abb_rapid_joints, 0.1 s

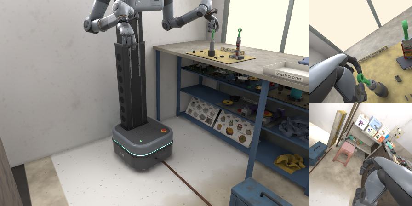R joints -31 21 -6 143 -2 -78 34, 378 -327 1016, -1 1 -100, 93 -37 -1, 22, tips 17 19 107, 26 73 109, 6 44 75, -13 40 66. L joints -20 17 4 132 -21 -113 84, 314 454 1028, -1 1 -100, 12 -99 -1, 13, tips 17 -25 107, 26 -65 109, 6 -44 66, -13 -42 58. Torso joints 810. Base. Camera 1403 -1011 1242, -71 58 -40, 64 77 -2
T_ROB_R: MoveAbsJ [-30.5,21.4,-6.1,142.6,-2.1,-78.0,34.3], vmax, fine, tool0;
T_ROB_R: g_MoveTo 22.1;
T_ROB_R: Set_thumb [16.9,19.5,107.4];
T_ROB_R: Set_index [26.3,72.7,108.6];
T_ROB_R: Set_middle [5.6,43.5,75.1];
T_ROB_R: Set_ring [-13.1,40.3,66.4];
T_ROB_L: MoveAbsJ [-20.1,16.9,4.5,131.5,-20.8,-113.3,83.9], vmax, fine, tool0;
T_ROB_L: g_MoveTo 12.9;
T_ROB_L: Set_thumb [16.7,-25.1,107.4];
T_ROB_L: Set_index [25.6,-64.7,109.0];
T_ROB_L: Set_middle [5.6,-44.2,65.6];
T_ROB_L: Set_ring [-13.4,-41.8,57.9];
Set_torso [810.0];
Set_base [0.0,0.0,0.0];

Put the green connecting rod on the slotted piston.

T_ROB_R: g_MoveTo 22.7;
T_ROB_R: Set_thumb [16.8,18.5,107.3];
T_ROB_R: Set_index [26.1,72.8,108.6];
T_ROB_R: Set_middle [5.6,43.7,75.4];
T_ROB_R: Set_ring [-13.3,40.2,66.4];
T_ROB_L: MoveAbsJ [-19.4,17.3,5.3,132.9,-20.5,-114.8,82.3], vmax, fine, tool0;
T_ROB_L: g_MoveTo 18.4;
T_ROB_L: Set_thumb [16.7,-20.1,108.4];
T_ROB_L: Set_index [25.6,-68.7,109.0];
T_ROB_L: Set_middle [5.6,-44.2,65.5];
T_ROB_L: Set_ring [-13.2,-41.1,58.6];
